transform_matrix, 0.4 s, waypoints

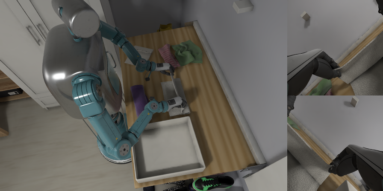R 484 -166 875, 52 5 -86, 85 9 52, 0, tips 15 36 125, 21 49 125, 5 47 125. L 487 85 875, 52 -5 -85, -85 8 -52, 0, tips 15 -37 126, 22 -53 126, 5 -49 126. Base. Camera 252 -715 1915, 2 55 -84, 98 -19 -11
right matrix: -0.101 0.851 0.516 0.484 0.995 0.089 0.049 -0.166 -0.004 0.518 -0.855 0.875; gripper: 0.000; thumb: 0.015 0.036 0.125; index: 0.021 0.049 0.125; middle: 0.005 0.047 0.125
left matrix: -0.094 -0.848 0.522 0.487 -0.996 0.082 -0.045 0.085 -0.004 -0.524 -0.852 0.875; gripper: 0.000; thumb: 0.015 -0.037 0.126; index: 0.022 -0.053 0.126; middle: 0.005 -0.049 0.126
base: 0.000 0.000 0.000

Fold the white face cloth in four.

right matrix: -0.101 0.841 0.532 0.459 0.995 0.089 0.048 -0.166 -0.007 0.534 -0.845 0.847; thumb: 0.018 0.064 0.114; index: 0.019 0.034 0.119; middle: 0.005 0.041 0.121
left matrix: -0.094 -0.837 0.538 0.462 -0.996 0.081 -0.046 0.086 -0.005 -0.540 -0.841 0.847; thumb: 0.018 -0.067 0.114; index: 0.019 -0.033 0.117; middle: 0.005 -0.042 0.121
